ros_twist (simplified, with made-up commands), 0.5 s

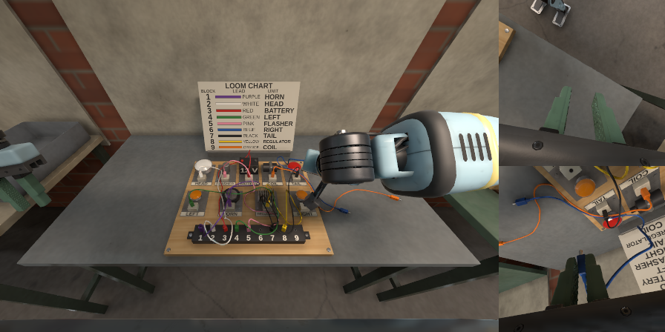R 496 -202 216, 61 -27 -75, 41 91 0, 11. L 385 473 234, -27 -9 -96, -30 95 -1, 28. Base. Head 0 45. Camera 182 0 544, 71 0 -70, 0 -100 0

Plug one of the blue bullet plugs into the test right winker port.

right_twist: {linear: {x: -0.020, y: 0.029, z: -0.193}, angular: {x: 0.03, y: 0.09, z: -0.16}}
right_gripper: {position: 0.000}
left_twist: {linear: {x: 0.000, y: 0.000, z: 0.000}, angular: {x: 0.00, y: 0.00, z: 0.00}}
left_gripper: {position: 0.028}
cmd_vel: {linear: {x: 0.000, y: 0.000}, angular: {z: 0.000}}
head: {pan: 0.00, tilt: 0.00}
